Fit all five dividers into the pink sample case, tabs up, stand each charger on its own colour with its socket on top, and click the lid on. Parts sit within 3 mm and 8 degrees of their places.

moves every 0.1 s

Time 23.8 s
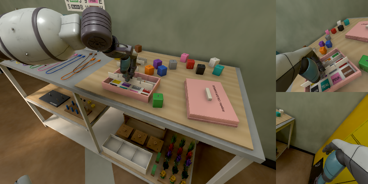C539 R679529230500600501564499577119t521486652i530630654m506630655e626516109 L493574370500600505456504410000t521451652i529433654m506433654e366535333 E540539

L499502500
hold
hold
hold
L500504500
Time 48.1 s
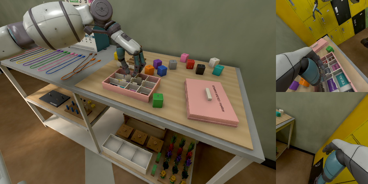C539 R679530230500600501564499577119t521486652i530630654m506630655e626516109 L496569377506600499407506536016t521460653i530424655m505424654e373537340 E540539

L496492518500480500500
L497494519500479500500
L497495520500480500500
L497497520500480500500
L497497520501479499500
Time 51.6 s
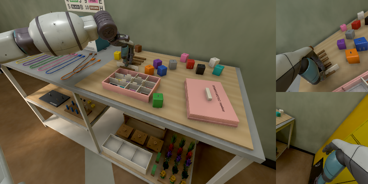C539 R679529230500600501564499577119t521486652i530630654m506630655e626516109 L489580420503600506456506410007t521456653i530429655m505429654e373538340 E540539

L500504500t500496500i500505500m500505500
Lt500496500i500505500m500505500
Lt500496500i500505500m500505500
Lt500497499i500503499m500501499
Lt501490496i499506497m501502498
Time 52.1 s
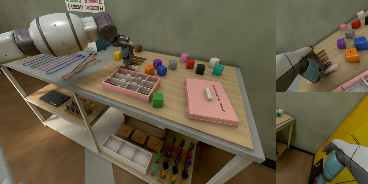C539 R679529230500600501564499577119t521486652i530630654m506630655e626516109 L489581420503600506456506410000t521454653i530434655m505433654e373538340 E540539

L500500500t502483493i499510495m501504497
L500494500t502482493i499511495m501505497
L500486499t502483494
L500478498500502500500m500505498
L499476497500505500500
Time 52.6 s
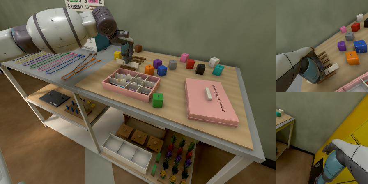C539 R679529230500600501564499577119t521486652i530630654m506630655e626516109 L489575419503600506455506411000t521452652i529434654m506433654e373538340 E540539

L499478495500511500500
L498483491499517500500
L498487487499520500500
L497490485500520500500
L498492484500520500500
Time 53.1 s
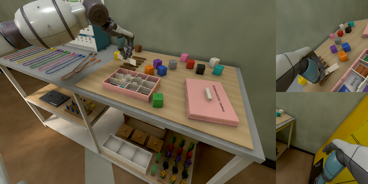C539 R679529230500600501564499577119t521486652i530630654m506630655e626516109 L488567413504600505430506429000t521452652i529434654m506433654e370536337 E540539

L497494483499521500500
L498495483499521499500
L497496483499520499500
L497496482499520500500
L497497482499520500500
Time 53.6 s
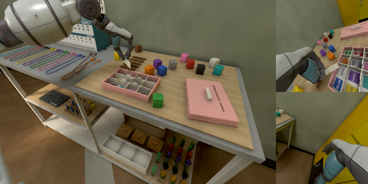C539 R679529230500600501564499577119t521486652i530630654m506630655e626516109 L487564404506600503409506458000t521452652i529434654m506433654e366535334 E540539

L498498482499521500500
L498499482499521500500
L498500482499520500500
L497500482499520500500
L497500482499520501500
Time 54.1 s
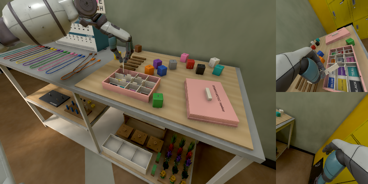C539 R679529230500600501564499577119t521486652i530630654m506630655e626516109 L485563395507600501400507493000t521452652i529434654m506433654e365534333 E540539

L497501482499520501500
L498502482499520500500
L498503482499521500500
L498504482499521501500
L498505482499520501500
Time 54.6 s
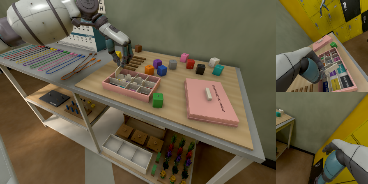C539 R679529230500600501564499577119t521486652i530630654m506630655e626516109 L484565386506600499404506528000t521452652i529434654m506433654e367535334 E540539

L498508484499517501500
L498510487499514500500
L499511492499508500500
L500510497
L500507500
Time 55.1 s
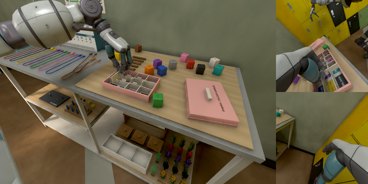C539 R679529230500600501564499577119t521486652i530630654m506630655e626516109 L483569381506600498410506543000t521452652i529434654m506433654e368536335 E540539

L500503500500500501500
L500501500
hold
hold
L499502501498499499500
L499504502496498498500
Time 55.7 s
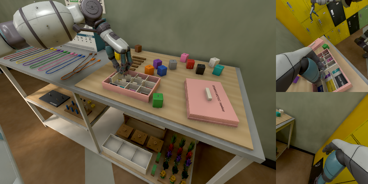C539 R679529230500600501564499577119t521486652i530630654m506630655e626516109 L483570381506600497410506543000t521452652i529434654m506433654e368536336 E540539

L499505501496498499500
L500505501
L501504501499500500500
L502503502
L501502502
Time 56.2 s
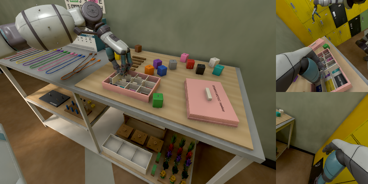C539 R679529230500600501564499577119t521486652i530630654m506630655e626516109 L483572382507600493409509541000t521452652i529434654m506433654e368537336 E540539

L500502501502500500500
L500503500503500499500
L500503499503500498500
L499503499503500498500
L499503499
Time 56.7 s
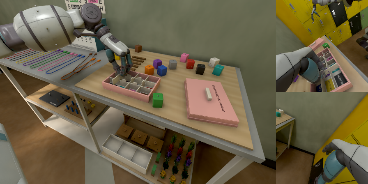C539 R679529230500600501564499577119t521486652i530630654m506630655e626516109 L483573382509600497409509542000t521452652i529434654m506433654e367536334 E540539

hold
hold
hold
L500504500501500499500
L499508500
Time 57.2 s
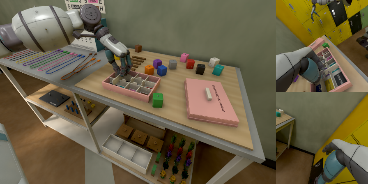C539 R679529230500600501564499577119t521486652i530630654m506630655e626516109 L483574381509600498410509542000t521452652i529434654m506433654e366536333 E540539

L499511500
L500511500
L500510500t502484495m500506497
L500508500t501488496i500508497m500505498
L500505500t500496499i500503499m500502499
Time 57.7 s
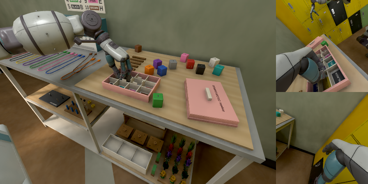C539 R679529230500600501564499577119t521486652i530630654m506630655e626516109 L483579381510600499410510542000t521452653i529434654m505433654e365536333 E540539

L500504500t500500499i500499500m501500500
Lt500501500m500499500
Li500499500m500499500
Lt500501500i500499500m500498500
Lt500502500i500497500m500496500
Lt501506500i500492500m500492500
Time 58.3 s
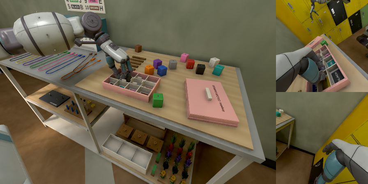C539 R679529230500600501564499577119t521486652i530630654m506630655e626516109 L483580381510600499410510542004t521454653i529431654m506430654e365536333 E540539

Li500493500m500494500
Lm500497500
L500499500
L500495500
L500489500
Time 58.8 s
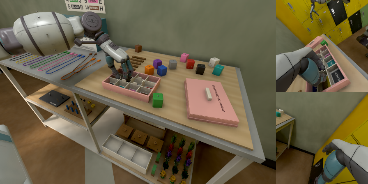C539 R679529230500600501564499577119t521486652i530630654m506630655e626516109 L483580381510600499410510542015t522460653i529424654m506424654e365536333 E540539

L500482500
L500477500
L500477500
L500481500
L500487500
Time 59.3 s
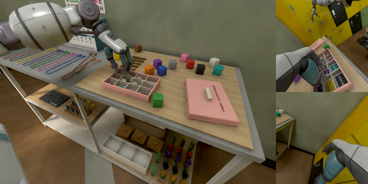C539 R679529230500600501564499577119t521486652i530630654m506630655e626516109 L483570381510599499410510542015t522460653i529424654m506424654e366535333 E540539

L500491500
hold
hold
hold
Lt500502501i501497501m500501500
Lt499513503i499484504m500507495
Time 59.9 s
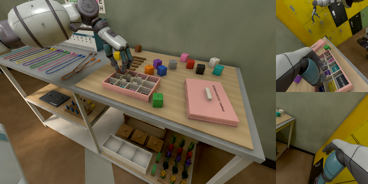C539 R679529230500600501564499577119t521486652i530630654m506630655e626516109 L483567381510600499410510542016t522460653i530423655m506424654e366535334 E540539

Lt500528503i496469503m502522471
Lt500542500i494457498m502519453
Lt501536497i494466495m502508453
Lt500526496i496479495m501501474
Lm500502490
